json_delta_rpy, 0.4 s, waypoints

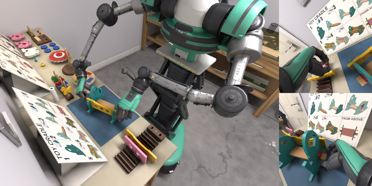R 454 -256 45, -23 67 -70, 94 33 0, 11, tips 16 29 124, 16 65 125, 7 45 62, -10 43 56, -22 42 51. L 444 11 146, 15 2 -99, -98 -15 -15, 18, tips 15 -31 125, 23 -63 126, 7 -63 125, -10 -40 66, -21 -39 60. Base. Camera 721 341 747, -52 -46 -72, -71 71 6

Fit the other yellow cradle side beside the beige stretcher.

{"right": {"position": {"x": -0.1, "y": 0.1, "z": 0.3}, "grip": 0.00, "thumb": {"thumb_x": 1.0, "thumb_y": 10.0, "thumb_z": -2.0}, "index": {"index_x": 1.0, "index_y": -9.9, "index_z": -2.5}, "middle": {"middle_x": 0.0, "middle_y": 0.0, "middle_z": -0.1}, "ring": {"ring_x": -0.3, "ring_y": -0.6, "ring_z": 0.1}, "little": {"little_x": 0.6, "little_y": -0.4, "little_z": 0.1}}, "left": {"position": {"x": -9.2, "y": 117.0, "z": -58.9}, "rotation": {"roll": 1.1, "pitch": -3.8, "yaw": -9.0}, "grip": 0.19, "thumb": {"thumb_x": 0.1, "thumb_y": 0.6, "thumb_z": 0.3}, "index": {"index_x": 0.0, "index_y": -0.1, "index_z": 0.0}, "middle": {"middle_x": 0.0, "middle_y": -0.1, "middle_z": 0.0}, "ring": {"ring_x": 0.0, "ring_y": 0.0, "ring_z": 0.2}, "little": {"little_x": 0.2, "little_y": 0.0, "little_z": 0.0}}, "base": {"forward": 0.1, "left": -0.2, "turn_left": 0.0}}
